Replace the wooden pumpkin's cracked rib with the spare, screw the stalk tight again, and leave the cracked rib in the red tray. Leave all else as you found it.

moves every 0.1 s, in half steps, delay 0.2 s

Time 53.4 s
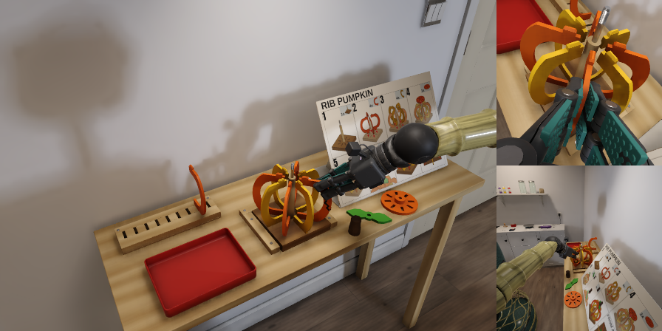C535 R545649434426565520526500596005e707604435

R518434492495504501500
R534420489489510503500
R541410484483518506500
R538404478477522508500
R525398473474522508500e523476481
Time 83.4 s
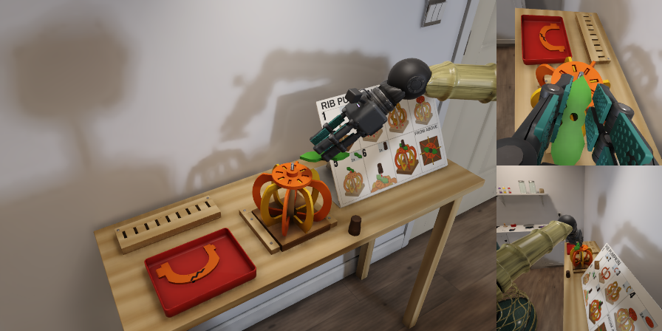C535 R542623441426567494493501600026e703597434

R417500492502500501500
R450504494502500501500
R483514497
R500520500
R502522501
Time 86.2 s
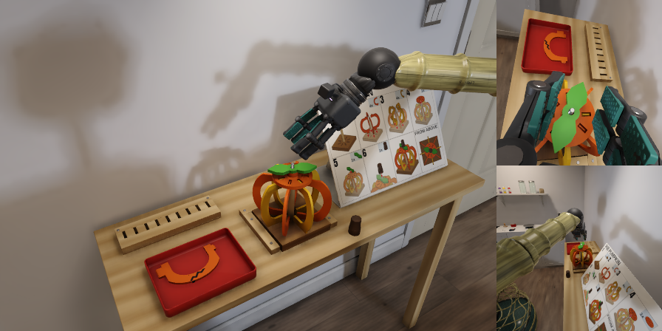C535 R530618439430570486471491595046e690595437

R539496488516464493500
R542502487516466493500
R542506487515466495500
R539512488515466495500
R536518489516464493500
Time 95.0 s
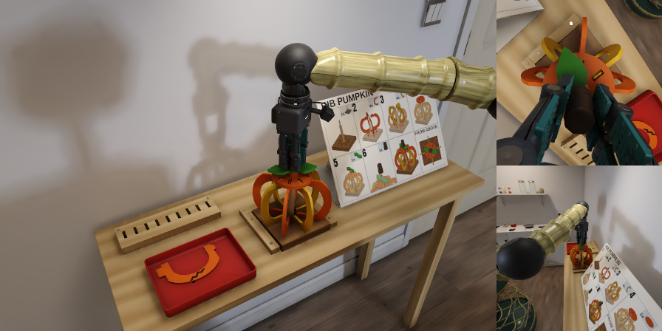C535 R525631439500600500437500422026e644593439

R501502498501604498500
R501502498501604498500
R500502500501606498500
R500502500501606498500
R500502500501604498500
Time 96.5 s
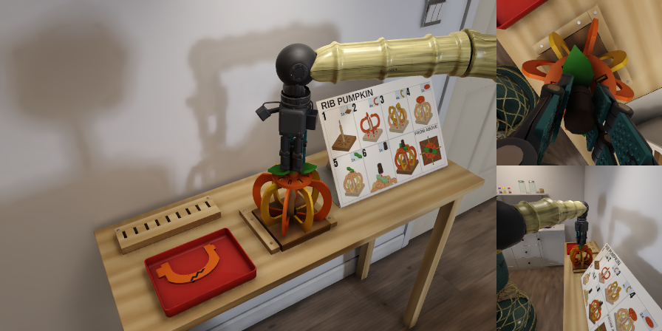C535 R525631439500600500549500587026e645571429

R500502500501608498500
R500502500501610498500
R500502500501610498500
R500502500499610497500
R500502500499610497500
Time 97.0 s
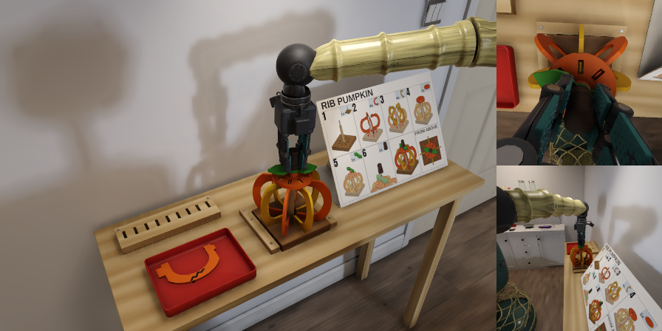C535 R525631439499600500600501505026e644560422

R500502500499610497500
R500502500499610497500
R500502500499602497500
R500502500499564497500
hold
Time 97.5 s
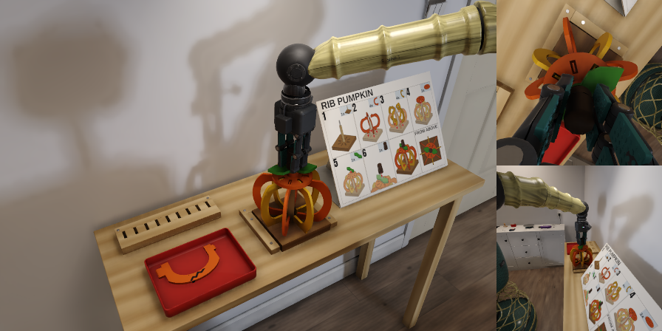C535 R525631439499600500555501417026e640549411

hold
hold
R500502500498500499515
hold
hold
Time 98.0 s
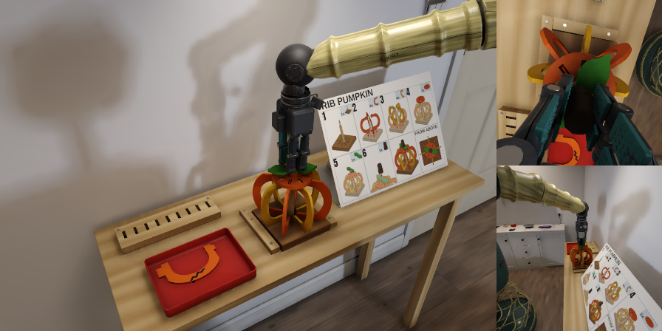C535 R525631439500600500538500408026e639548410

R500498500
R498496499500476500500
R498498499500434500500
R500502500500404500500
R502502501500394500500
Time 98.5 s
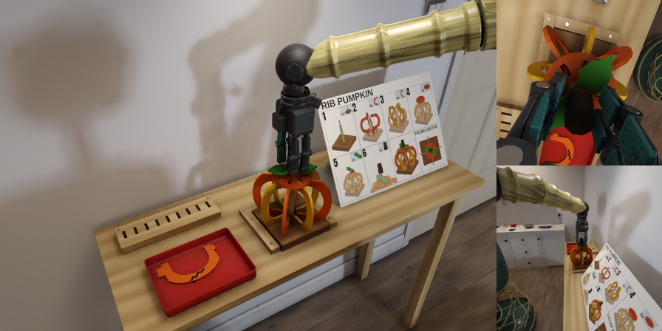C535 R525631439500600500558500419041e640550413

R500500500500394500500
R498500499499396502500
R498502499499396502500
R500500500500394500500
R501500498500394500500
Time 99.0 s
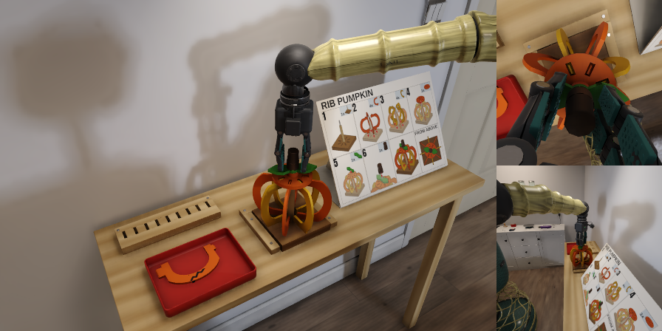C535 R525632439500600500600500505041e644561422

R499500497500396500500
R500500500499396502500
R500500500499394502500
R498502499500394500500
R498500499500396500500
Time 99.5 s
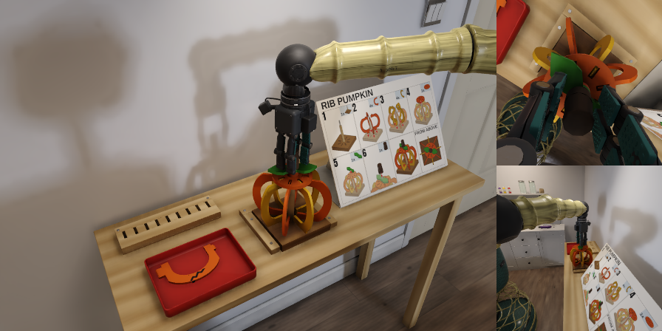C535 R525632439500600500550500587041e646571429

R499500497498396499500
R501500498498394499500
R500500500500394500500e499538518
R500500500500394500500
R500500500500394500500
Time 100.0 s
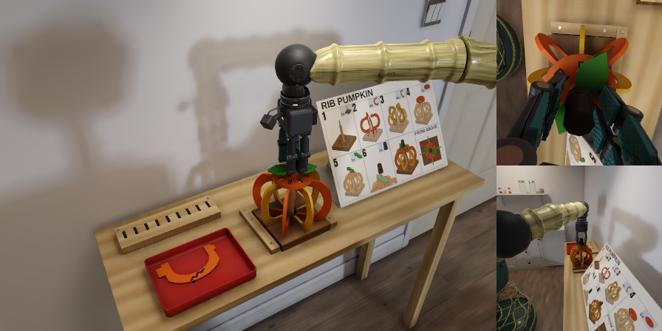C535 R525632439500600500454500589041e645581434

R498500499499396502500
R498500499499396502500
R500502500500394500500
R500500500500394500500
R499500497500396500500
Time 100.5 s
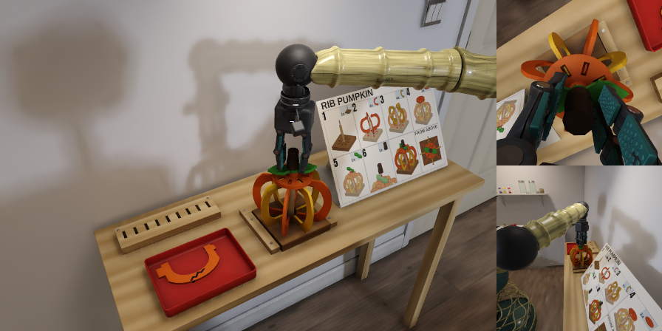C535 R525632439500600500400500510041e645588437

R499500497500396500500
R500502500500394500500
R500500500500418500500
R500500500500460500500
hold
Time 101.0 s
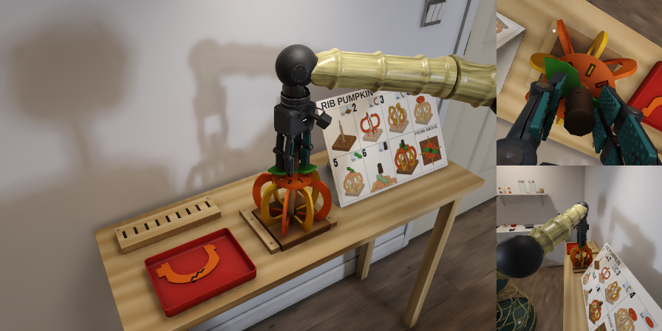C535 R525632439500600500432500426041e644594439

hold
R498498499500502500460
hold
hold
hold
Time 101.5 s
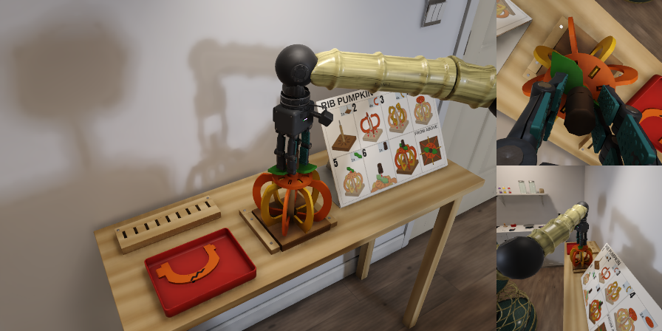C535 R525632439500600500436500424027e644594439

R501500498500506500500
R501500498501542498500e500498500
R499500497501582498500
R499500497501600498500
R499500497501602498500
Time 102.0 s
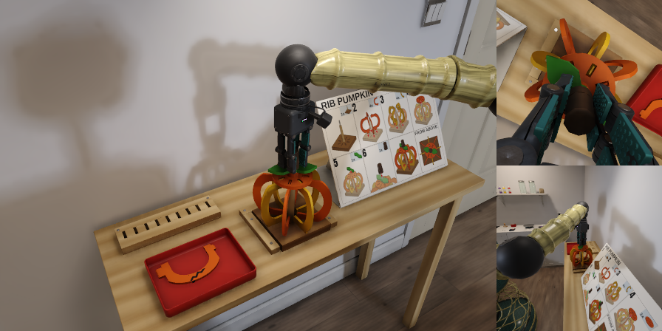C535 R525632439500600500415500447027e644593439

R498500499501602498500
R498500499501602498500
R500500500501602498500
R500500500501602498500
R500500500501604498500e499478490
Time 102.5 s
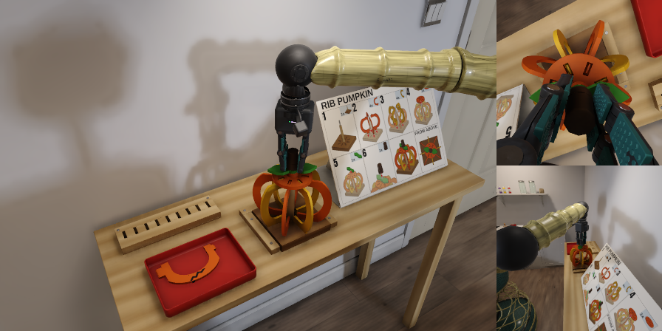C535 R525632439500600500408500540027e645585436

R498500499498604499500
R497498501498602499500
R499498502499602497500
R500500500501602498500
R500500500500602500500
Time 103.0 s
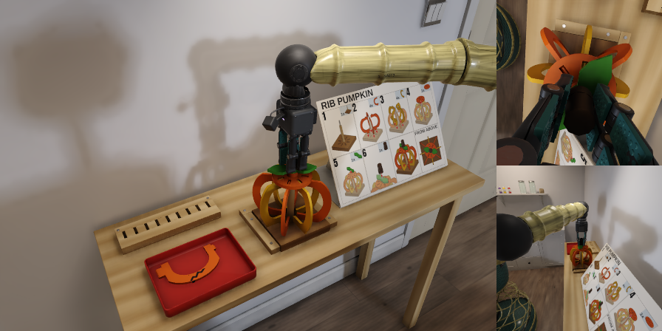C535 R525632439500600500481500598027e645578433

R500500500500602500500
R499500502501604498500
R499498502500604500500
R500498500500602500500
R500498500501602498500e496470479
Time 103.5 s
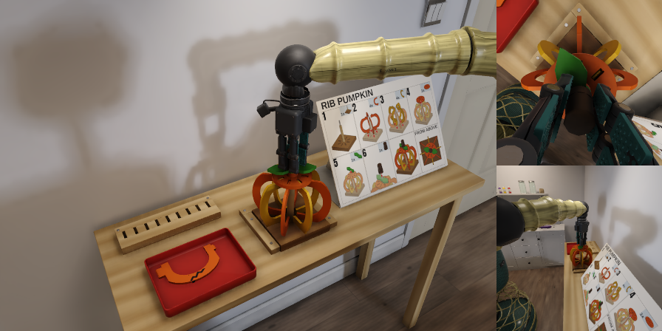C535 R525632439500600500571500571027e645569428

R500498500501602498500
R501498503500602500500
R502498501500602500500
R500498500501602498500
R500498500501596498500
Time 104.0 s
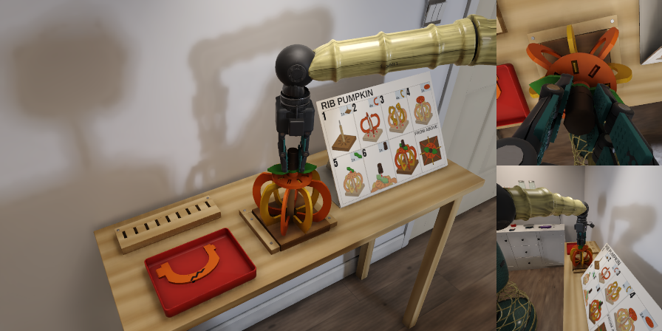C535 R525632439500600500598500482027e644560421

R500498500501560498500
R500498500501520498500
hold
hold
R498496499500500500514
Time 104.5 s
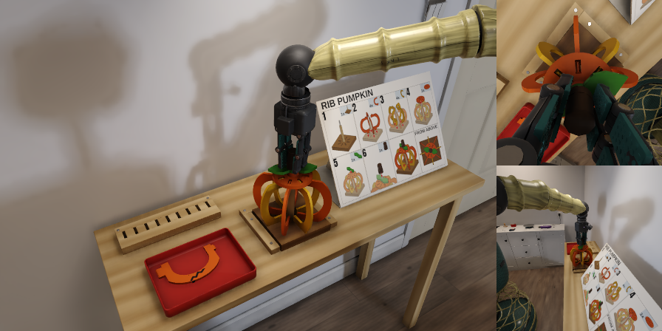C535 R525632439500600500580500440027e642555417

hold
R501498498
hold
R500500500501496498500
R500500500500462500500
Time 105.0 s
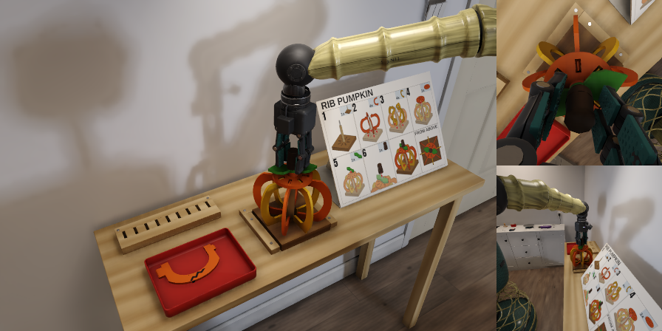C535 R525632439500600500580500440041e642555417

R498500499500422500500
R500502500498402499500
R500502500500398500500
R500500500500396500500
R501500498500396500500
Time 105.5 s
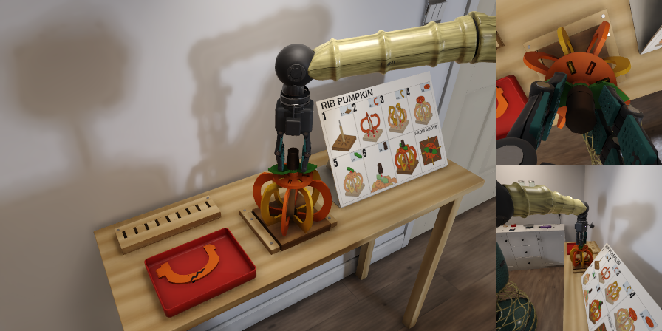C535 R525632439500600500600500504041e644562423

R498500499500398500500
R498500499497398501500
R500500500498398499500
R500502500500398500500
R498500499499398502500
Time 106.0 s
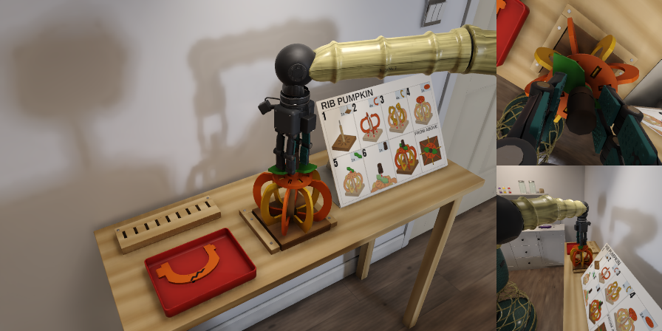C535 R525632439500600500553500585041e645572429

R501500498499398502500
R501500498500398500500
R498500499500398500500
R498500499500398500500
R500500500500398500500e498534515
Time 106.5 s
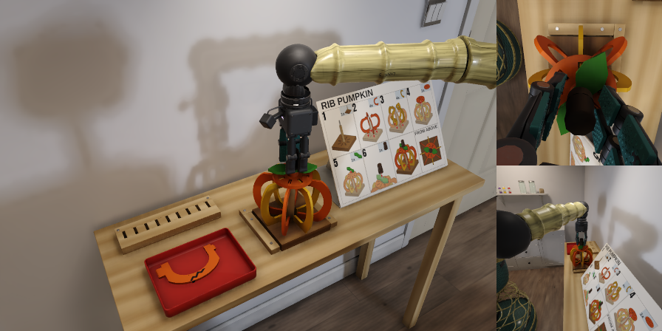C535 R525632439500600500460500592041e645580434

R501500498500398500500
R498500499500398500500
R498500499498398499500
R500500500498398499500
R500502500500398500500
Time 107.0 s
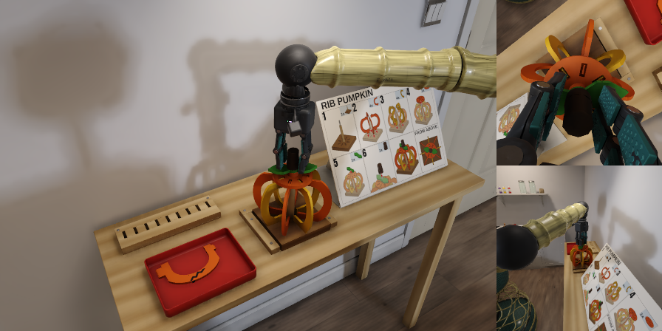C535 R525631439500600500402500519041e645588437

R500500500499398502500
R499500497500398500500
R500500500500402500500
R498500499500436500500
R500500500500476500500
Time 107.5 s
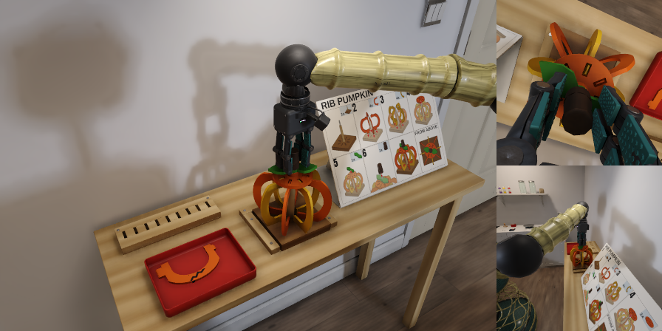C535 R525632439500600500428500431041e644594439

hold
hold
R498500499500500500460
hold
hold
R501498498
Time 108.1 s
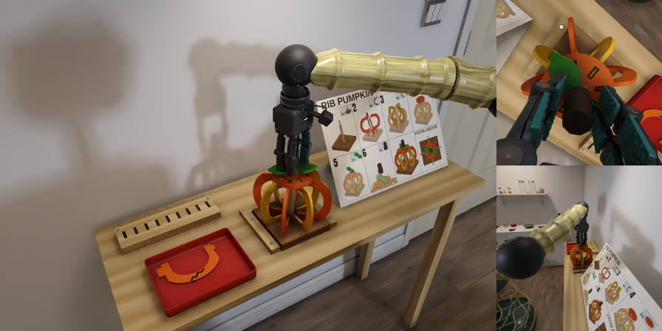C535 R525632439500600500436500423034e644594439

R501498498500506500500
R501498498500540500500e500498500
R501498498500578500500
R499498497501598498500
R499498497501602498500
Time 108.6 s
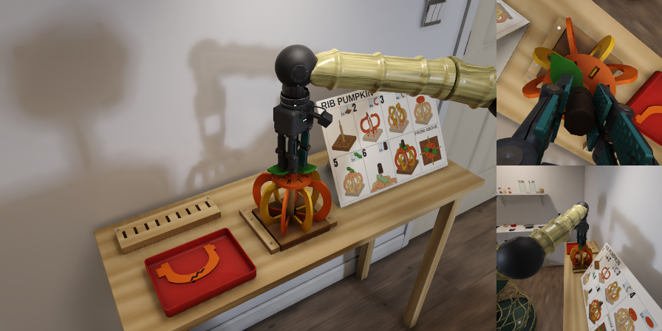C535 R525632439500600500421500438027e644593439

R501498498501602498500
R500498500501604498500
R500498500501604498500e499478490
R500498500501602498500
R500498500501602498500
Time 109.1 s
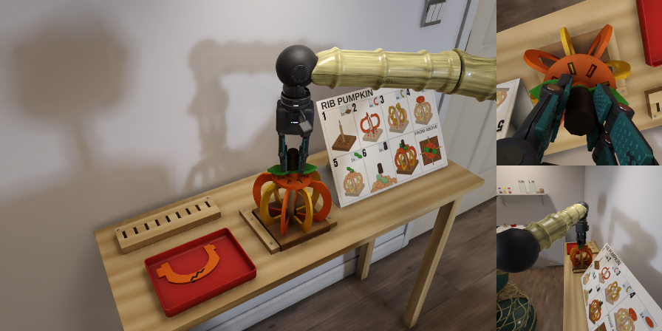C535 R525632439499600500404499530027e645587437

R500498500499602497500
R498498499499602497500
R500498500499602497500
R500498500501602498500
R500498500501604498500e499472486
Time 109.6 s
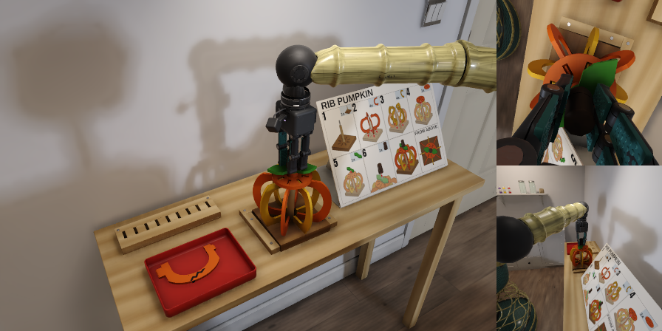C535 R525632439500600500470500595027e646579433

R500498500501604498500
R500498500501602498500
R500498500501602498500
R500498500501602498500
R500498500501602498500
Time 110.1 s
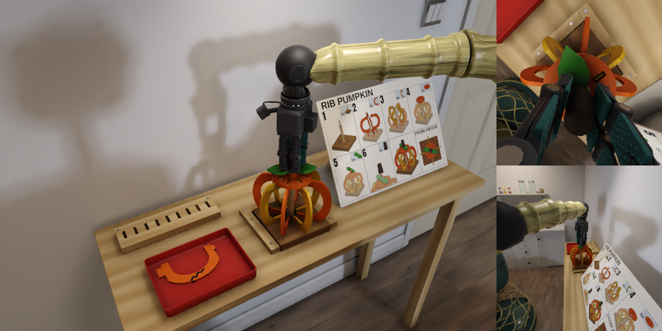C535 R525632439500600500562500579027e645570428

R500498500501602498500
R500498500500602500500
R500498500498604499500
R500498500499604497500
R500498500501598498500e490468473
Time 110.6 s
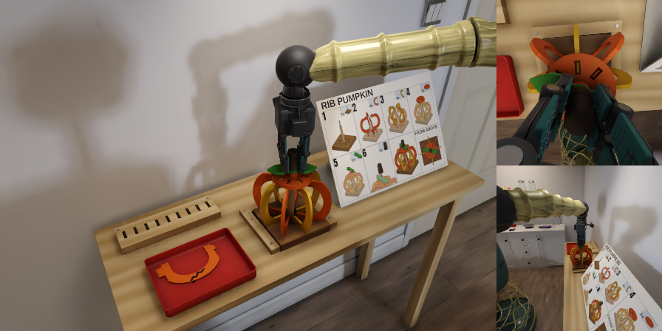C535 R525632439500600500600500494027e644560421

R500498500501562498500
R500498500501524498500
hold
hold
R500496500498498499514
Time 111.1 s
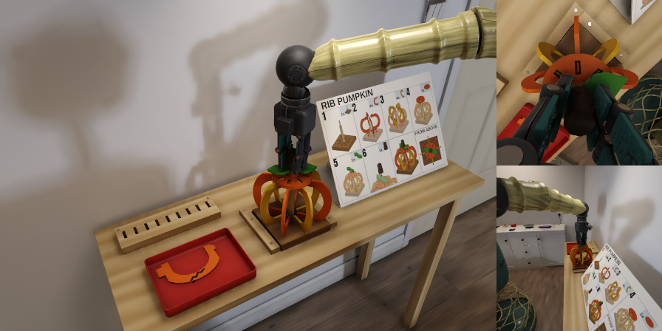C535 R525632439500600500580501440027e643556418

hold
hold
hold
R498502499501496498500
R498502499500462500500
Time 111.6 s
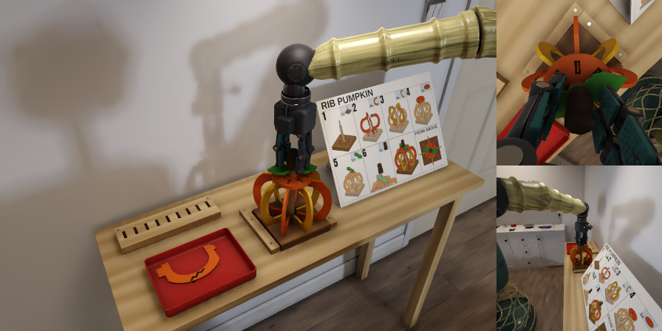C535 R525632439500600500580500440041e643556418

R501500498500422500500
R502500501500402500500
R500500500499398502500
R498500499499398502500
R500500500500398500500
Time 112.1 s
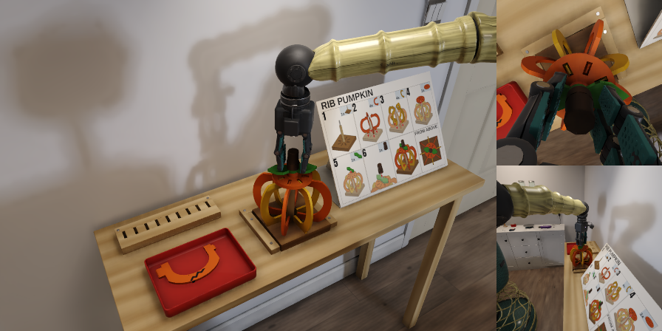C535 R525632439500600500600500495041e644563423

R500500500500398500500
R499500497500398500500
R499500497500398500500
R500500500500398500500
R500502500499398502500
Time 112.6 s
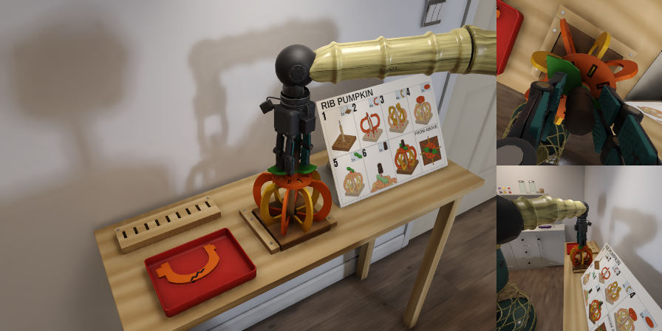C535 R525632439500600500561500579041e645572429

R500500500500396500500
R498500499500396500500
R498500499498398499500
R500500500498398499500
R500500500500398500500
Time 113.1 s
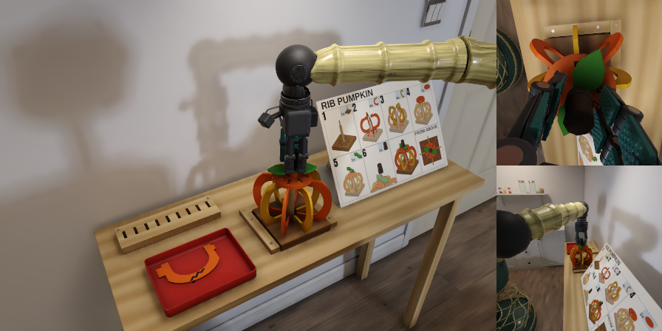C535 R525632439500600500469500595041e645581434

R499500497500398500500
R499500497500398500500e499532513
R500500500500398500500
R499500502499398502500
R501500498498398499500
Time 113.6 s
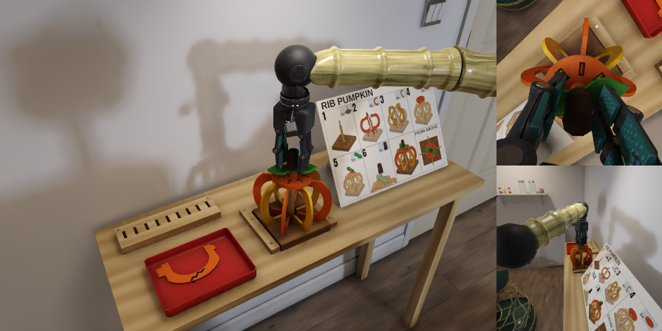C535 R525632439500600500404500528041e645588437

R499500497500398500500
R498500499500398500500
R500500500500402500500
R500500500500436500500
R498500499500476500500
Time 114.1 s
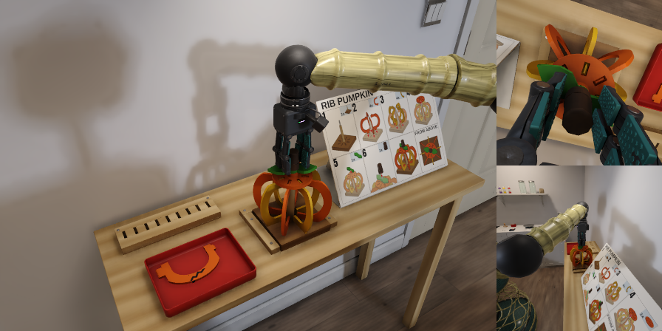C535 R525632439500600500422500437041e644594439

hold
hold
R500500500500502500460
hold
R501498498500500500500
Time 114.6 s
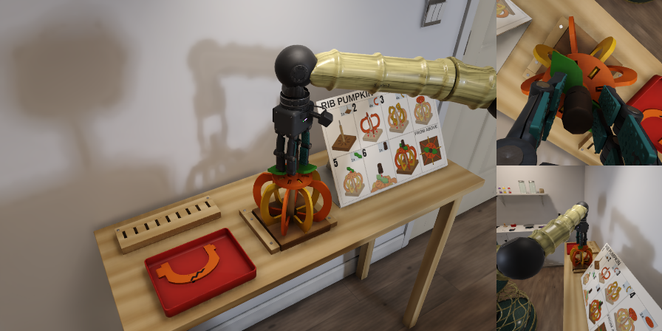C535 R525632439500600500436500423041e644595440

hold
R498498499500504500500
R498498499500538500500e498498499
R500498500500578500500
R500498500500598500500
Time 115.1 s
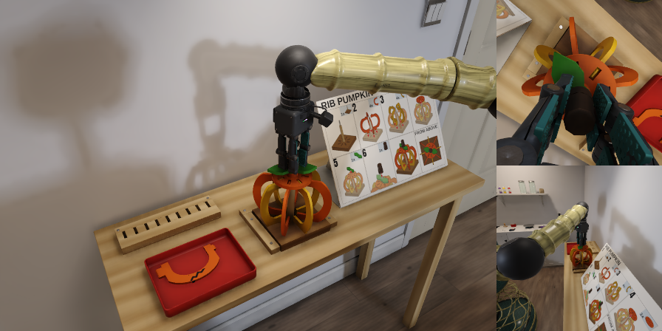C535 R525632439500600500432500427026e644595440

R500498500501602498500
R500498500501604498500
R500498500501604498500
R500498500501602498500e502480492
R500498500501602498500
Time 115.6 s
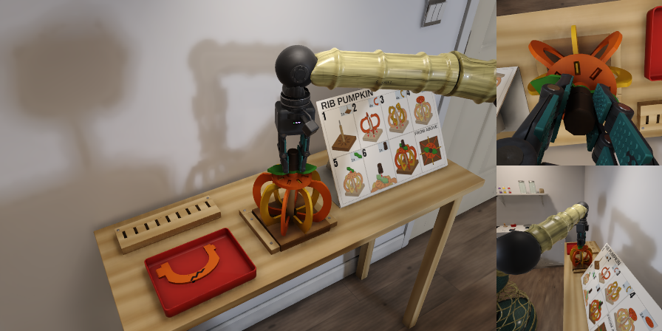C535 R525632439500600500401500511026e645588437

R500498500501602498500
R500500500501602498500
R500500500501602498500
R500498500501602498500
R500498500499604497500
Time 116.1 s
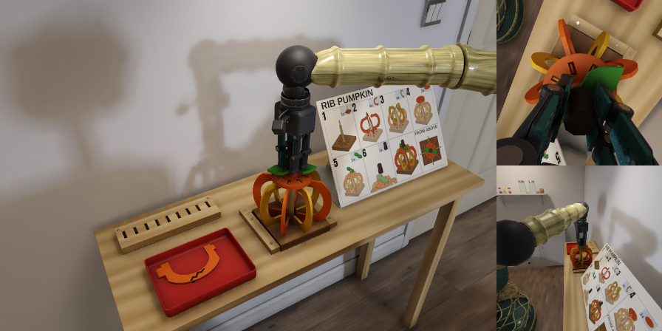C535 R525632439499600500452500588026e646581434

R500498500499604497500
R500500500501602498500e497472485
R500500500501602498500
R500498500501602498500
R500498500501602498500
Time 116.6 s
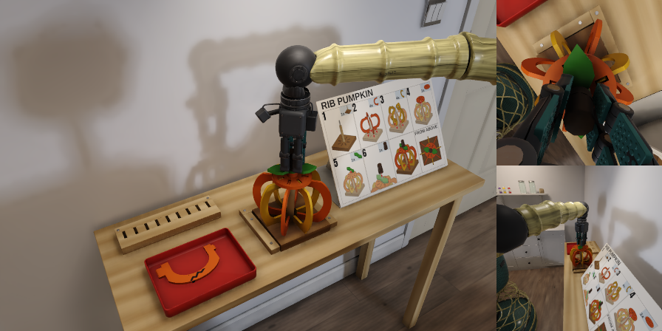C535 R525632439500600500545500589026e646573430

R500498500501602498500
R500498500501602498500
R500498500501604498500
R500498500501604498500
R500498500501604498500e492468474
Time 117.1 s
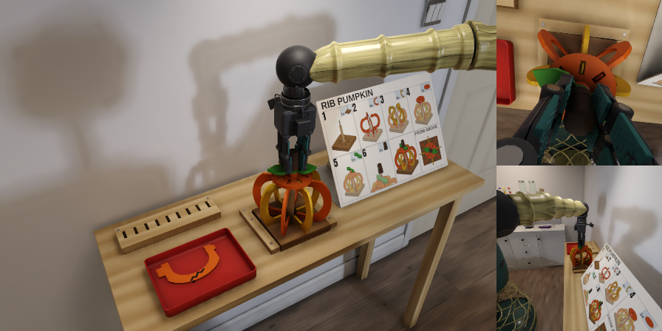C535 R525632439500600500599500513026e644563423

R500498500500600500500
R499498502500566500500
R499500502500526500500
hold
hold
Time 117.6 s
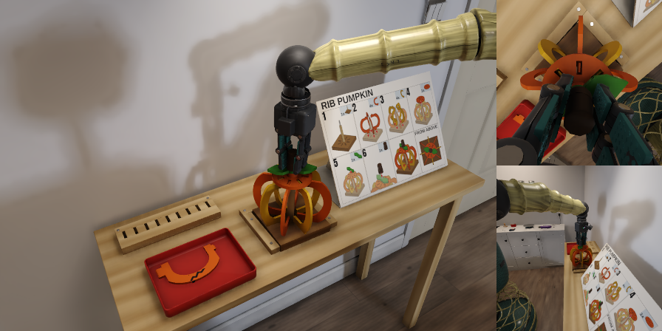C535 R525632439500600500581500442026e643557418

R500500500500538500500
R500500500501566498500
R499500502501550498500
hold
R501500503500508500500
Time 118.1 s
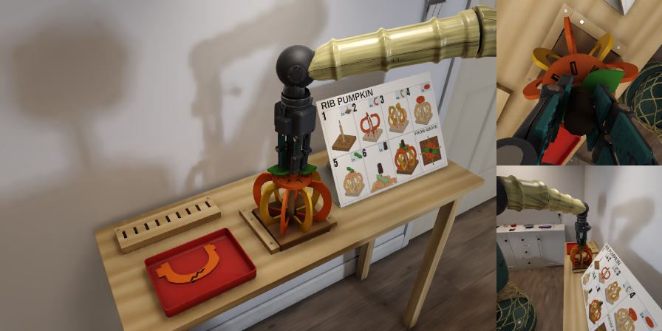C535 R525632439500600500562500422026e642553415

hold
R499500502500506500540
R499500502500506500540
R500500500500504500540
R501498498500502500540
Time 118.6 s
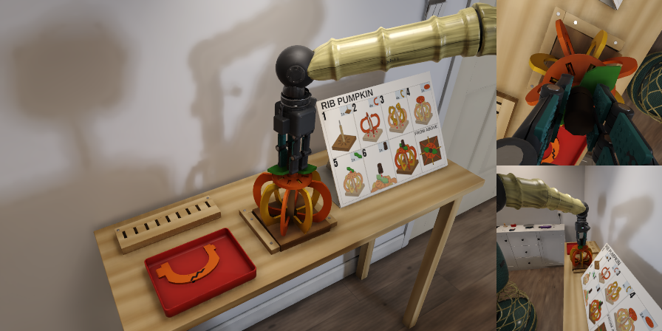C535 R525632439500600500559500419040e641553415

R501498498500502500540
hold
R498500499
hold
R500496500
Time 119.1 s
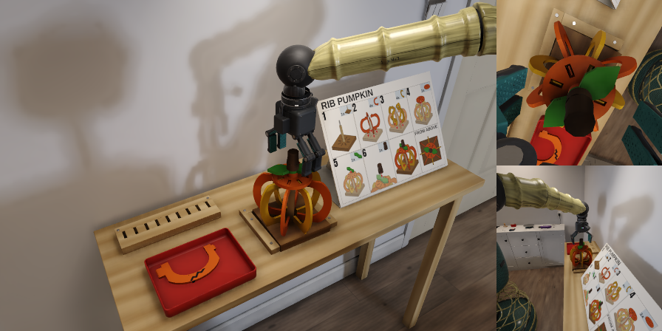C535 R525632439500600500557500418111e642553415

R500472500
R501446498
R505428491506500506500
R513424485513500514500
R525432477519500520500
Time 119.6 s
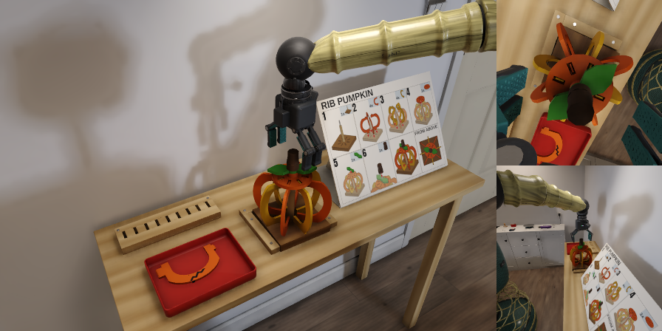C535 R525625439499600500557501418111e644549412

R534446473523500525500
R537460468522500526500
R538470466519500523500
R529480473515500518500
R517488482510498510500
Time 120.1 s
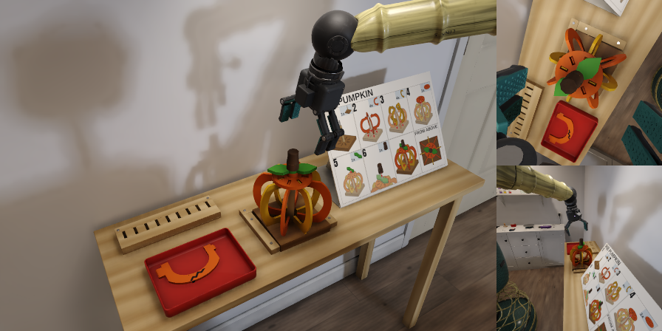C535 R533609432479596519554528421111e666539403

R507494492
R501498498500500500500
hold
hold
hold
